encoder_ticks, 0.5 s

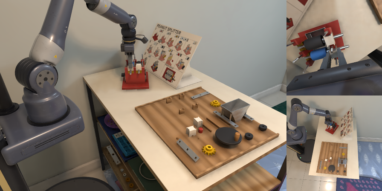R joints -10 42 79 0 60 50, 544 91 978, -1 0 -100, -63 -78 1, 22. Torso joints 550. Base. Camera -94 -791 1423, 54 67 -51, 76 -65 -3
1929,2521,2946,2050,2732,2612,22,550,0,0,2048

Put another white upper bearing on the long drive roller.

1927,2520,2949,2046,2725,2616,37,550,0,0,2048
